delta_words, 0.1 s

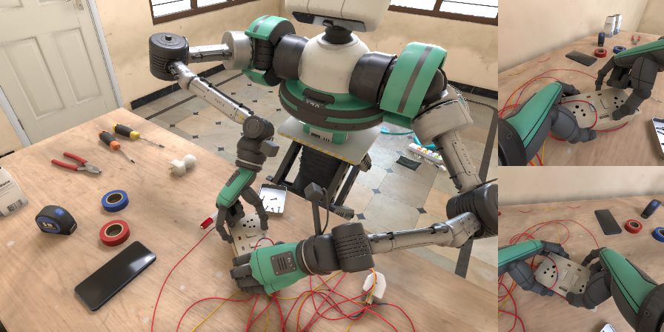R 2 513 413, 35 85 -39, -91 20 -37, 41, tips 20 9 124, 16 86 121, 6 45 62, -10 43 55, -22 42 51. L 24 536 359, -21 83 53, 94 1 34, 69, tips 18 -4 124, 21 -87 125, 4 -88 125, -12 -88 122, -28 -90 109. Camera 562, 1 63 78, 100 -1 0

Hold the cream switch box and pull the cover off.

R near 1 tipaway 0 open 2t501498501i501502505m500500500r500500500l501499501 L right 1 down 3 tipaway 1 tipright 1 close 15t502449488i499532495m500517497r500506500l501502501
